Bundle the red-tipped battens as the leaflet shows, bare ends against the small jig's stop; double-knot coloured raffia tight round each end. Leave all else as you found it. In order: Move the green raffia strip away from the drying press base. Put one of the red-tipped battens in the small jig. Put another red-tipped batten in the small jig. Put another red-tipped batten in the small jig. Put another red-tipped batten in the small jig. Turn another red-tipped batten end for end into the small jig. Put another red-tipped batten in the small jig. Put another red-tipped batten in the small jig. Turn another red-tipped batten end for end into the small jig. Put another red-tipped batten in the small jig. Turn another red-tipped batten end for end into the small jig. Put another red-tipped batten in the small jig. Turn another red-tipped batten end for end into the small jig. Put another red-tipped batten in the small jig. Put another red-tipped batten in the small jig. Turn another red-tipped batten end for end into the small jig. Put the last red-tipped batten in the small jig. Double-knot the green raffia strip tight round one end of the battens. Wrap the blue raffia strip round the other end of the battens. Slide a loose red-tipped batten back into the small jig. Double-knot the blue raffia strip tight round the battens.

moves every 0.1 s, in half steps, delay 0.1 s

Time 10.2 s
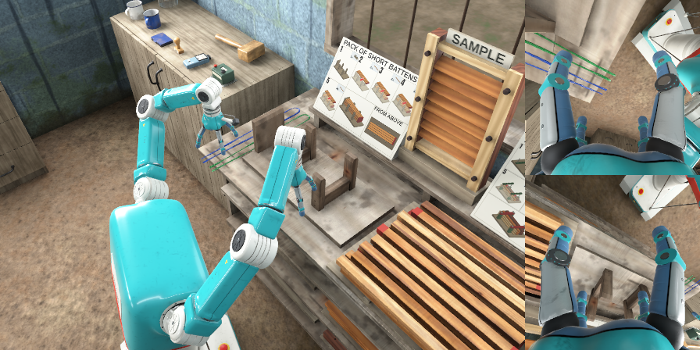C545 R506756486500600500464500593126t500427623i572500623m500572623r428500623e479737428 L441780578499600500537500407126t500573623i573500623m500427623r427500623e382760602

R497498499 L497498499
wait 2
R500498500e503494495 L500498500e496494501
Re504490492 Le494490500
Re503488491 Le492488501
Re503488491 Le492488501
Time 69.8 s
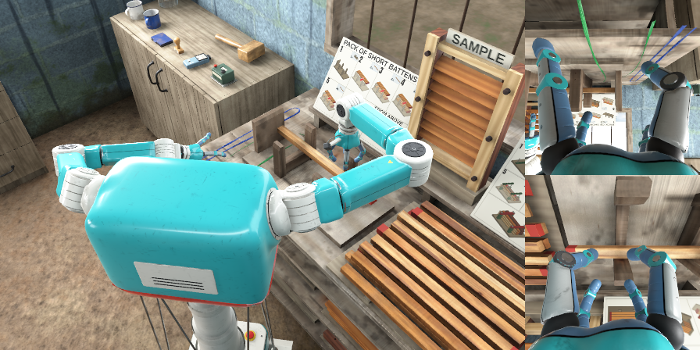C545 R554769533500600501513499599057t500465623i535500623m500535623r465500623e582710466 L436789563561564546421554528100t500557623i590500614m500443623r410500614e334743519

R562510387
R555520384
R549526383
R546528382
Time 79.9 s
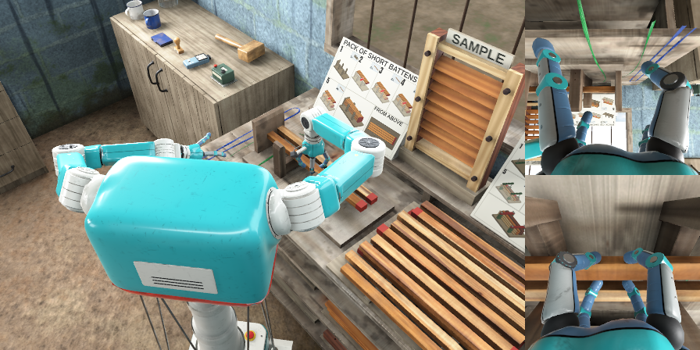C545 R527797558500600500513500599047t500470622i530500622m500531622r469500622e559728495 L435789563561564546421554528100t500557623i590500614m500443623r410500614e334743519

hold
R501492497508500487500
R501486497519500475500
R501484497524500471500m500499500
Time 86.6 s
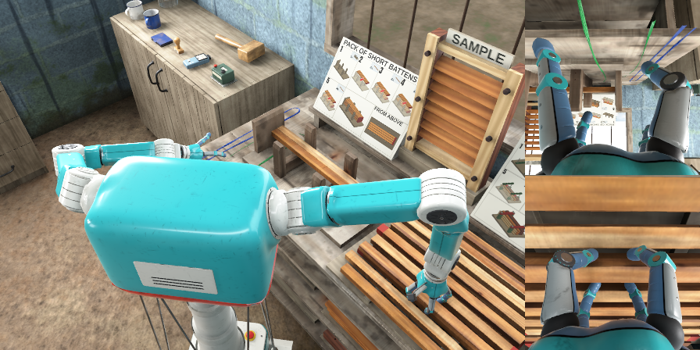C545 R598804426500600500513500599058t500465623i535500623m500536624r465500623e579682414 L435789563561564546421554528100t500557623i590500614m500443623r410500614e334743519

Rt500512500i488500500m500499499
R499498498t500499499i499500499m500497498r505500499
Rt500502498i494500497m500490496r512500497
Rt500506496i488500494m500479493r519500494
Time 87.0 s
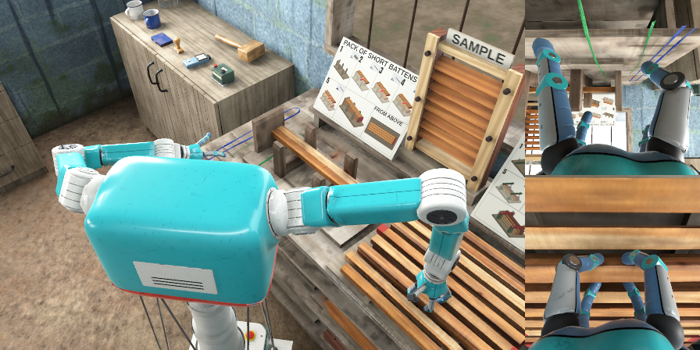C545 R598804426500600500513500599045t500473623i527500623m500532623r467500623e579682414 L435789563561564546421554528100t500557623i590500614m500443623r410500614e334743519

Rt500509496i485500493r518500494
Rt500509496m500484494r514500495
Rr513500496
hold
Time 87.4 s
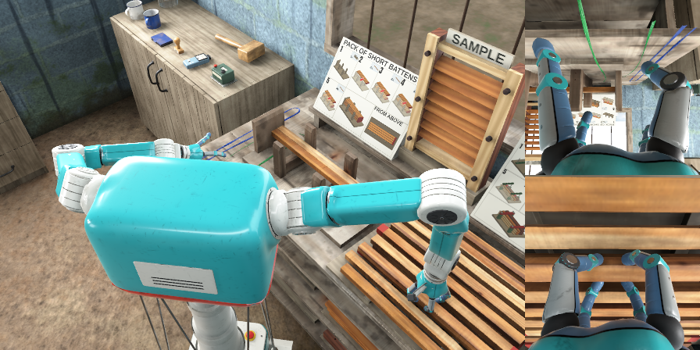C545 R598804426500600500513500599041t500474622i526500622m500528622r472500621e579682414 L435789563561564546421554528100t500557623i590500614m500443623r410500614e334743519

Rm501485494
R500490500m501485494
R500480500
R499466503
R499452509i486499494m501484494r513499496
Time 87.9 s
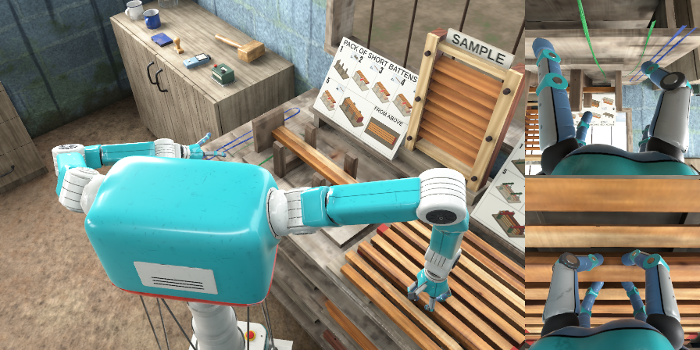C545 R598803426500600500513500599041t500474622i526500622m500528622r472500622e579680414 L436789563561564546421554528100t500557623i590500614m500443623r410500614e334743519

R500444525i486499494m501484494r513499496
R501444550i486499494m502484494r513499496
R505450574i486499494m502484494r513499495
R511454593i486499494m502484494r513499495
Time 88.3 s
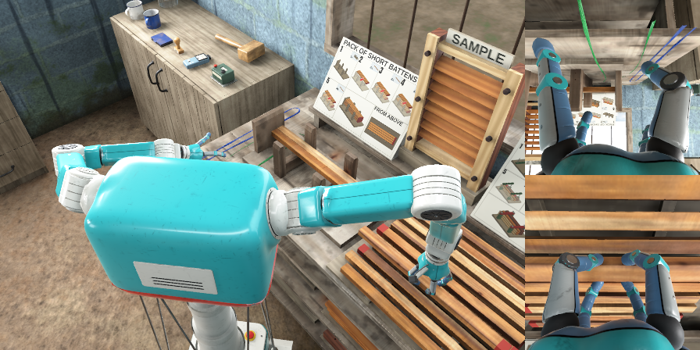C545 R598791434501600500513500599041t500474622i526500622m500528622r472500622e574674410 L435789563561564546421554528100t500557623i590500614m500443623r410500614e334743519

R509456606i486499494m502484494r513499495
R502460611i486498494m502484494r513498496
R482458607i486498494m502484494r513498496
R456450598i486498495m503484494r513498496
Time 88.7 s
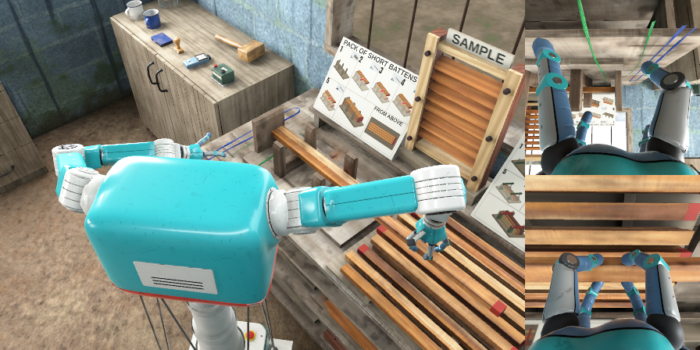C545 R599782457500600500513500599041t500474622i526500622m500528622r472500622e576675413 L435789563561564546421554528100t500557623i590500614m500443623r410500614e334743519

R439446591i486498494m503484494r513498495
R433446587i486498494m503484494r513498495
R430456588i486498494m503484494r513498495
R424470590i486498495m503484494r513498496
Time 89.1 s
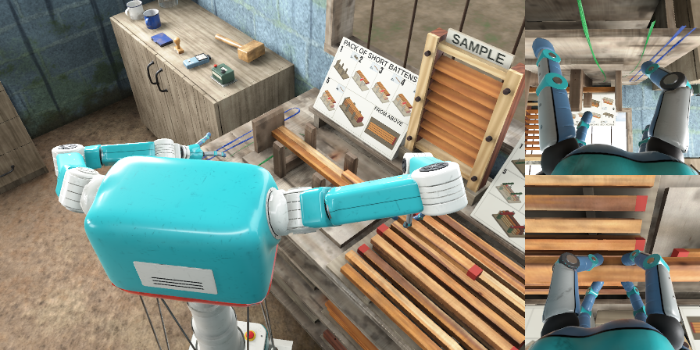C545 R588773475501600500513500599041t500474622i526500622m500528622r472500622e578678417 L435789563561564546421554528100t500557623i590500614m500443623r410500614e334743519

R420482591i486498495m503484494r513498496
R418490590i486498494m503484494r513498496
R417494588500500500500i486498494m503485494r513498496e524570589
R416496590i486498494m504485494r513498496e515568600
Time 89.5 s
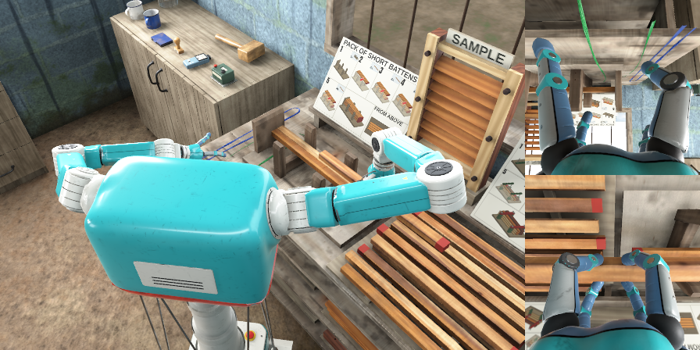C545 R569769498500600500513500599041t500474622i526500622m500528622r472500622e585690429 L435789563561564546421554528100t500557623i590500614m500443623r410500614e334743519

R416494590i486498494m504485494r513497496e503562606
R415496588i486497494m504485494r512497496
R415496588i486497494m504485494r512497496
R417494588i485497494m504485494r512497496
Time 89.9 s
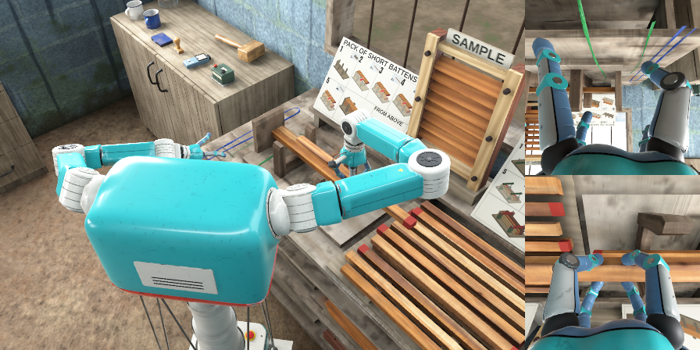C545 R551769519500600500513500599041t500474622i526500622m500528622r472500622e586704453 L435789563561564546421554528100t500557623i590500614m500443623r410500614e334743519

R417496588i485497494m504485494r512497496
R415496588i485497494m504485494r512497496
R421512582i485497494m504485494r512497496
R434542570i485497494m504485494r512497496
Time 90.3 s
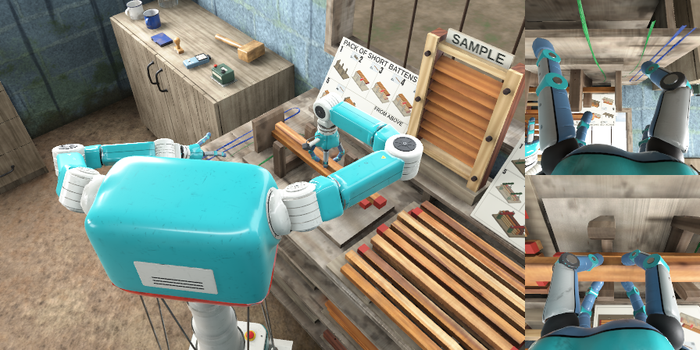C545 R533769539500600500513500599041t500474622i526500622m500528622r472500622e577713477 L435789563561564546421554528100t500557623i590500614m500443623r410500614e334743519

R453566551i485497494m504485494r512497496
R472576532i485497494m504485494r512497496
R483568518i485497494m504485494r512497496
R489550512i485497494m505485494r512497496e483522512
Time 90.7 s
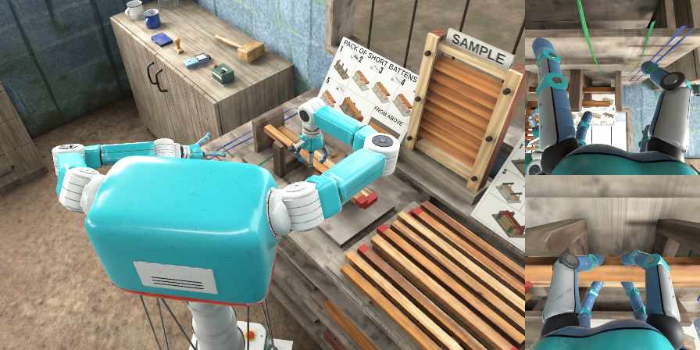C545 R525784549500600499513501599041t500474622i526500622m500528622r472500622e566722490 L435789563561564546421554528100t500557623i590500614m500443623r410500614e334743519

R494528506i485497494m505485494r512497496
R498510501i485497494m505485495r512497496
Ri485497494m505485495r512497496
Ri485497494m505485495r511497496
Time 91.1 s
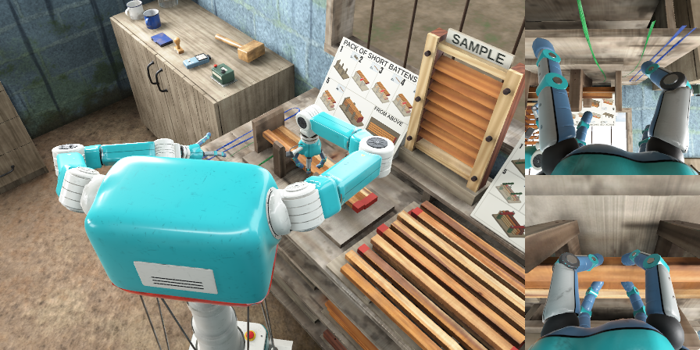C545 R523790551500600500513500599041t500474622i526500622m500528622r472500622e563725492 L435789563561564546421554528100t500557623i590500614m500443623r410500614e334743519

Rt501509497i485497494m505485494r511497496
R497504503i484497494m505485494r511497496
R489522510i484497494m505485494r511496496
R487530511i484497493m505485494r511496496
R490524507i484497493m505485494r511496496
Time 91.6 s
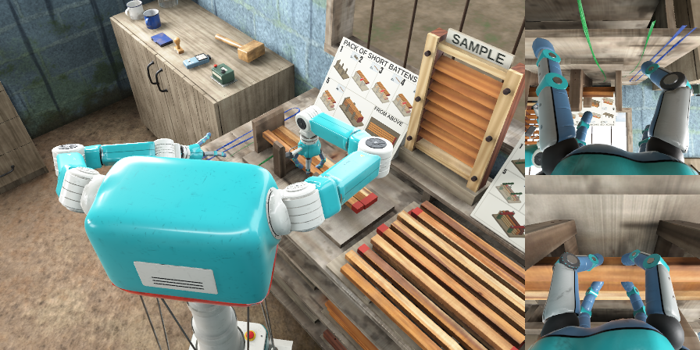C545 R523793552500600500513500599041t500474622i526500622m500528622r471500622e562727493 L436789563561564546421554528100t500557623i590500614m500443623r410500614e334743519

R496514506i484496493m505485494r511496496
R497506503i485496494m505485494r511496496
R496500501i488496495m505486494r511496496
R496498501i488496495m505486495r511496496
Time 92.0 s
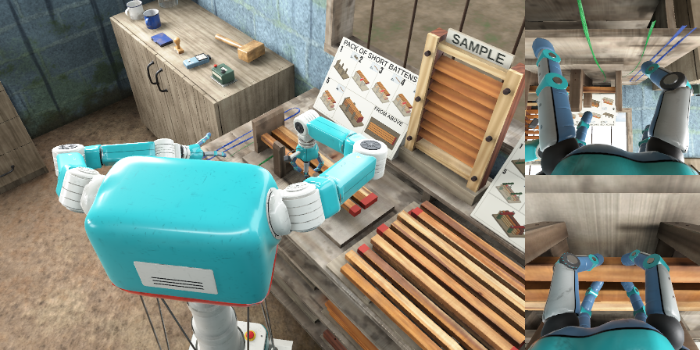C545 R522797553500600500513500599040t500474622i525500622m500528622r471500622e560730494 L436789563561564546421554528100t500557623i590500614m500443623r410500614e334743519

Rt501509496i487496495m506486495r511496496
Rt501509496i487496495m506486495r511496496
Rt501509496i487496495m506486495r511496496
R496498501t500505498i493498498m503493498r506498498
Rt500500501i499500500m500499500r500500501
Rt500498500i502500500m500501500r499500500
Rt500497500i503500500m500503500r498500500
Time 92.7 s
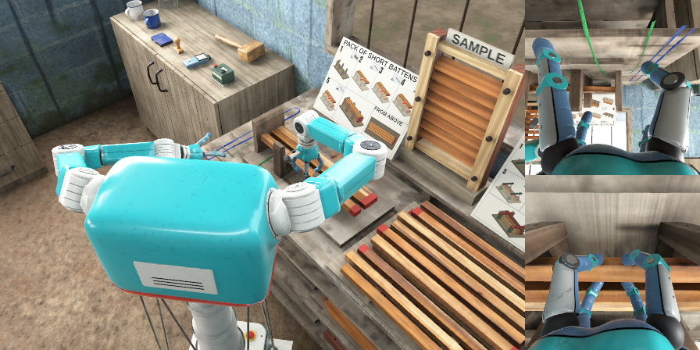C545 R522797553500600500513500599042t500474622i526500622m500529622r470500622e560730494 L435789563561564546421554528100t500557623i590500614m500443623r410500614e334743519

Rr498500500
Rr498500500
Ri501500500m500501500
hold
hold
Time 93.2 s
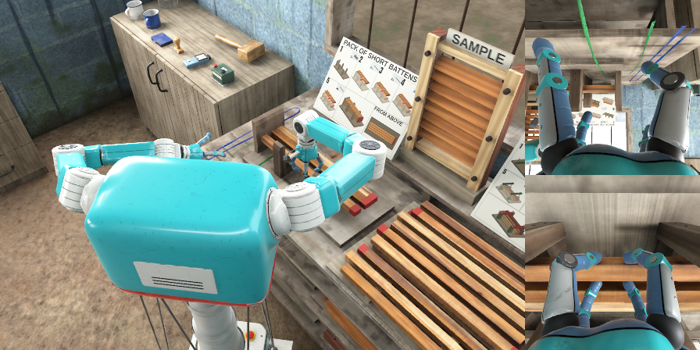C545 R521798554500600500513500599048t500471622i529500622m500532622r467500622e559730494 L435789563561564546421554528100t500557623i590500614m500443623r410500614e334743519

Rr502500500
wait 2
R501492497511500488500
R499486498519500475500
R499484498522500472500m500499500
R504486501521500474500
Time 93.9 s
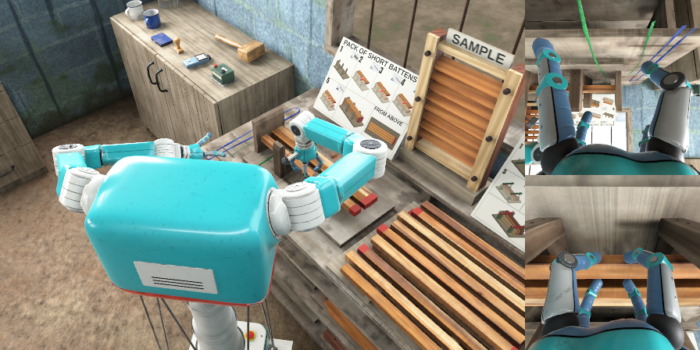C545 R521796554509599507513492599048t500471622i530500622m500532622r469500622e560728494 L436789563561564546421554528100t500557623i590500614m500443623r410500614e334743519

R513490506513500483500
R519494513m500499500
R519496513
R514496510
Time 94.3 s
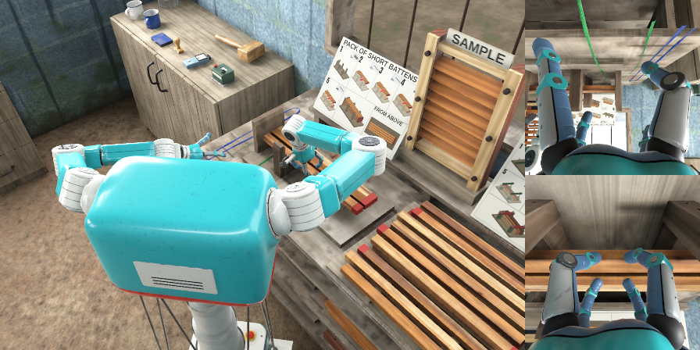C545 R524795556522596517511481598048t500470622i530500622m500531622r469500622e560727495 L435789563561564546421554528100t500557623i590500614m500443623r410500614e334743519

R508498504
R503496501
R502490499496500506500i498500500
R499480498491500511500
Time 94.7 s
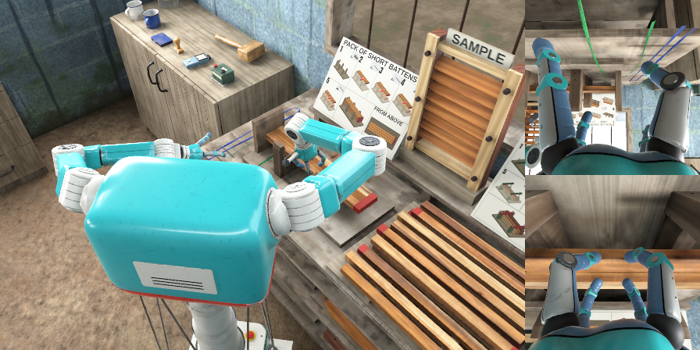C545 R525794557522596516511481598047t500470622i531500622m500531622r469500622e560727495 L435789563561564546421554528100t500557623i590500614m500443623r410500614e334743519

R499470498487500517500i497500499
R499464498484500522500t500498500i501500500m500501500r499500500
R500476500488500516500t500497501i503500501m500502501
R500490500t500497501i504500501r498500501
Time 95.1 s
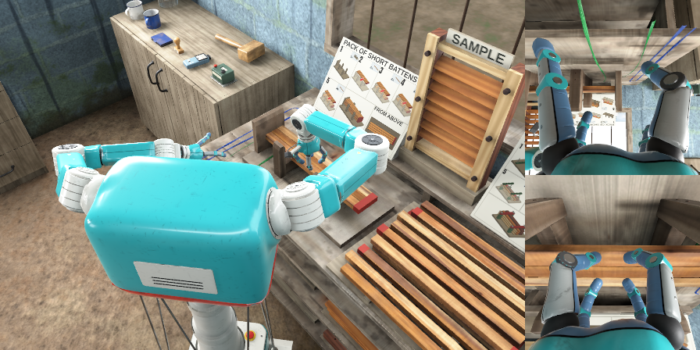C545 R525789557510599507512491599047t500470622i529500622m500531622r469500622e561725494 L435789563561564546421554528100t500557623i590500614m500443623r410500614e334743519

Rt500498501m500502501
hold
R499496496t500497500i503500500m500503500r498500500
R501486496498500501500r498500500
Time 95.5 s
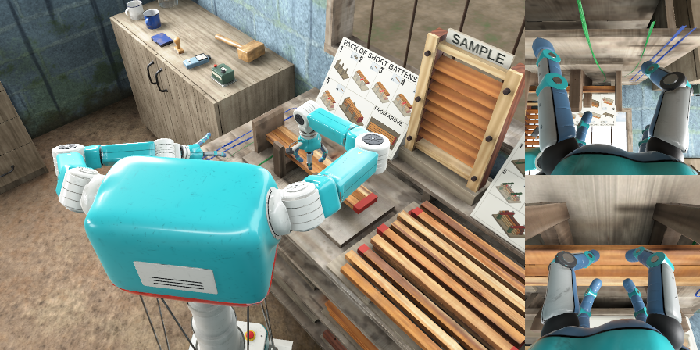C545 R525788557507600506513494599052t500467623i533500623m500533623r467500623e561724494 L435789563561564546421554528100t500557623i590500614m500443623r410500614e334743519

R503472497497500503500m500502500
R505454496496500506500e506474500
R508440491494500508500
R523436474494500508500
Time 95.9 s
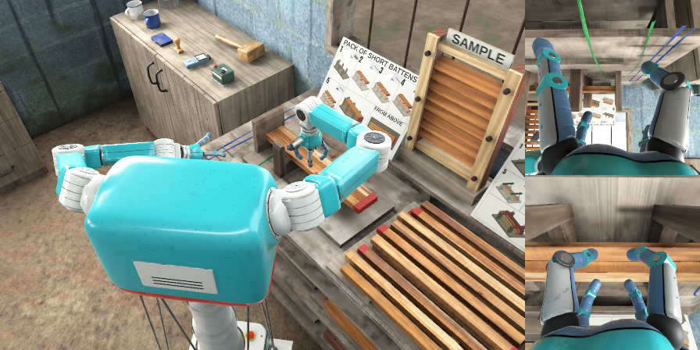C545 R526783556505600503513496599057t500465623i535500623m500535623r465500623e562721494 L435789563561564546421554528100t500557623i590500614m500443623r410500614e334743519

R544440454496500506500
R565454435
R579472420
R587486411
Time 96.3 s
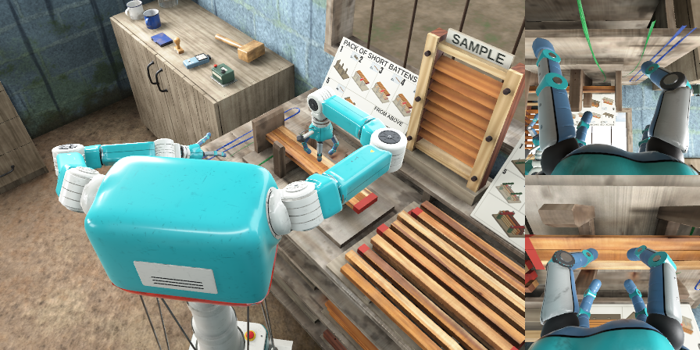C545 R534771547500600501513499599057t500465623i535500623m500535623r465500623e571715485 L435789563561564546421554528100t500557623i590500614m500443623r410500614e334743519

R590494408
R590496408
R588498409e537452392
R583506404
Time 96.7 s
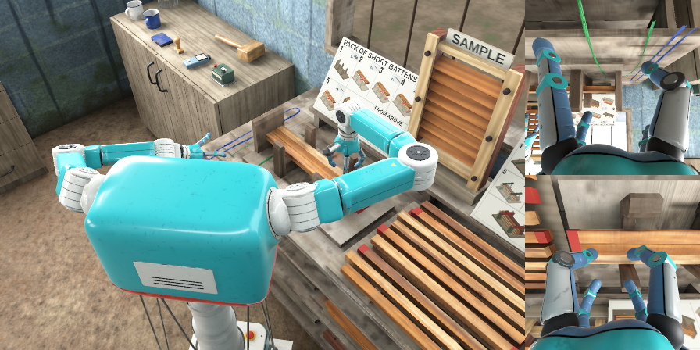C545 R553769527501600501513499599057t500465623i535500623m500535623r465500623e584709462 L436789563561564546421554528100t500557623i590500614m500443623r410500614e334743519

R578514401
R572524397
R567528394
R565530395
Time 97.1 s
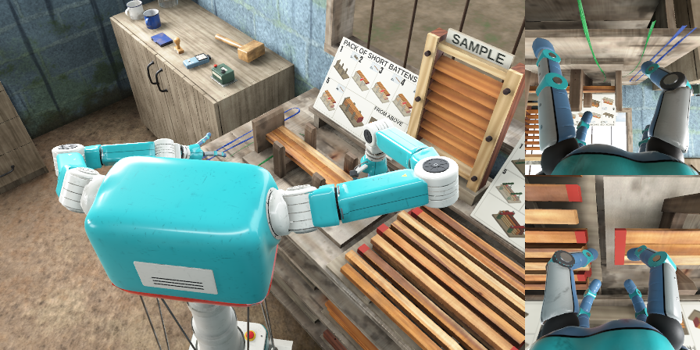C545 R569772509501600501513499599057t500465623i535500623m500535623r465500623e587697439 L436789563561564546421554528100t500557623i590500614m500443623r410500614e334743519

R566530397
R567530396498502501500
R565528395
R562526392500500500500
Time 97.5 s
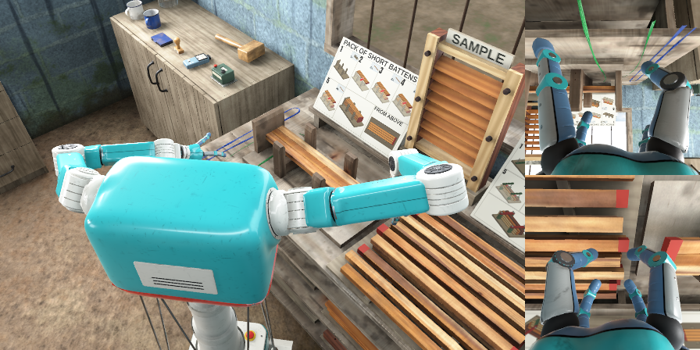C545 R585780483500600500513500599057t500465623i535500623m500535623r465500623e583685423 L435789563561564546421554528100t500557623i590500614m500443623r410500614e334743519

R559524391
R554518386
R549514383500500500500
R551510383
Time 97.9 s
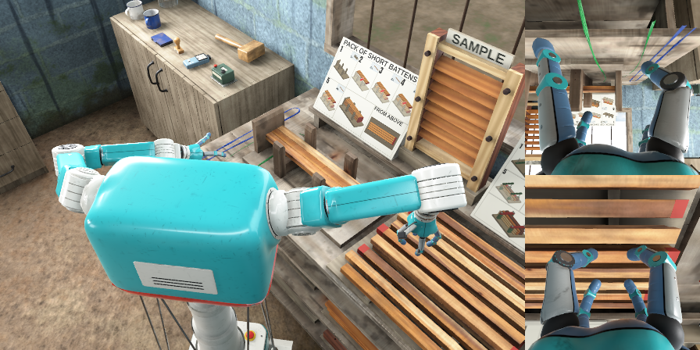C545 R597785458500600500513500599057t500465623i535500623m500535623r465500623e577676416 L435789563561564546421554528100t500557623i590500614m500443623r410500614e334743519

R549506392
R532502435
R510500478
R501498497500500500500
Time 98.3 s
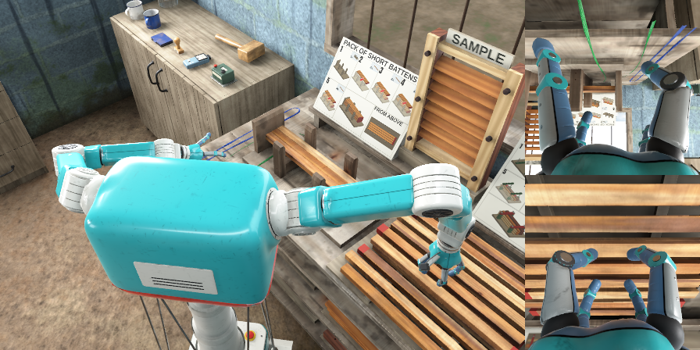C545 R606787438500600500513500599057t500465623i535500623m500535623r465500623e574674412 L435789563561564546421554528100t500557623i590500614m500443623r410500614e334743519

hold
hold
R508538485
R515574474
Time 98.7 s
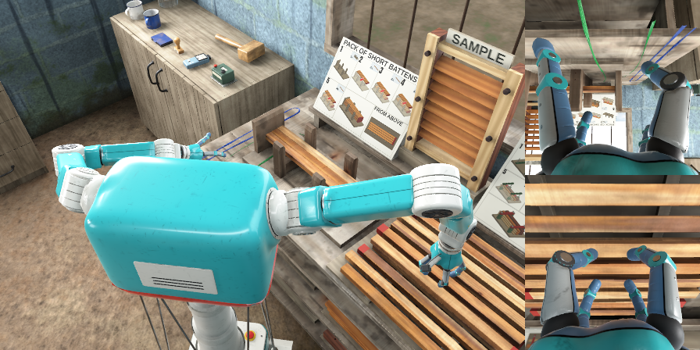C545 R606787437500600500513500599057t500465623i535500623m500535623r465500623e574674411 L435789563561564546421554528100t500557623i590500614m500443623r410500614e334743519

R513570481
R506546492
R498524494
R494514496
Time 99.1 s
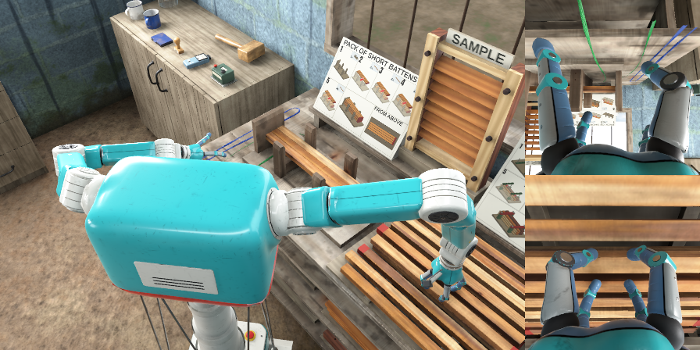C545 R609801433500600500513500599057t500465623i535500623m500535623r465500623e580683416 L436789563561564546421554528100t500557623i590500614m500443623r410500614e334743519

R497510497
R497510497
R497504497
hold
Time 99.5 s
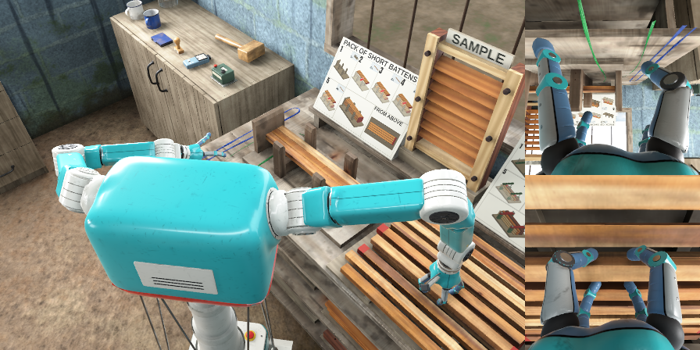C545 R608804432500600500513500599057t500465623i535500623m500535623r465500623e581685417 L435789563561564546421554528100t500557623i590500614m500443623r410500614e334743519

hold
Rt500504500i496500500m500501500
Rt500511500i489500500
Rt500511500i489500500
Rt500506500i494500500m500499500r501500500
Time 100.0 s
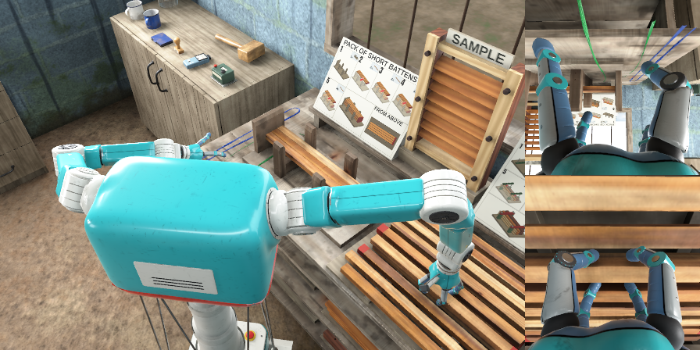C545 R608804432500600500513500599054t500469623i532500623m500536623r465500623e581685417 L435789563561564546421554528100t500557623i590500614m500443623r410500614e334743519

Rt500499499i498500499m500493499r507500499
Rt500502497i493500496m500486496r515500496
Rt500508496i486500493m500479494r521500493
Rt500509496m500483495
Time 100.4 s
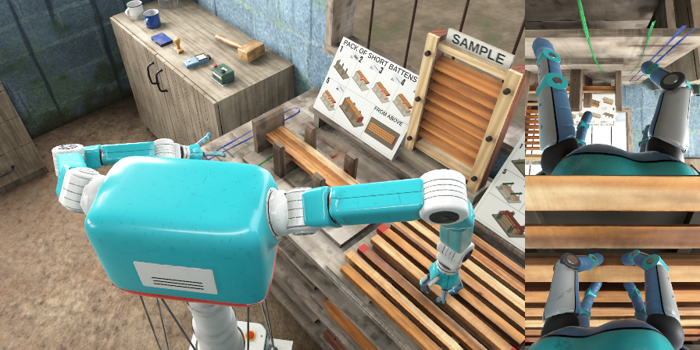C545 R608804432500600500513500599047t500474622i526500623m500533623r467500623e581685417 L435789563561564546421554528100t500557623i590500614m500443623r410500614e334743519

Rm500486496r514500495
hold
hold
R500486500
R500474500
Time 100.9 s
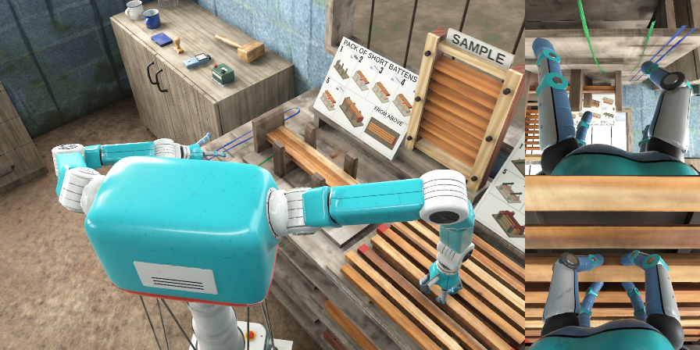C545 R608804432500600500513500599042t500475621i525500621m500530622r471500622e581685417 L435789563561564546421554528100t500557623i590500614m500443623r410500614e334743519

R497460505
R494448513
R486442530i487499494m501486495r514499495
R479444551i487499494m501486495r514499495
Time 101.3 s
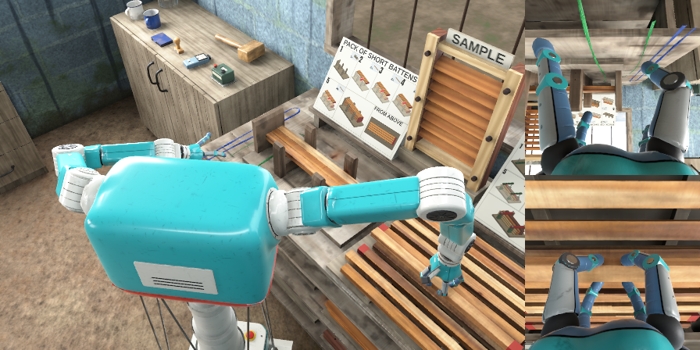C545 R607795434501600500513500599042t500475621i525500621m500530622r471500622e578680414 L435789563561564546421554528100t500557623i590500614m500443623r410500614e334743519

R480448574i487499495m502486495r514499495
R483452592i487499495m502486495r514498495
R476454600i487498495m502486495r514498495
R463454600i487498495m502486495r514498495
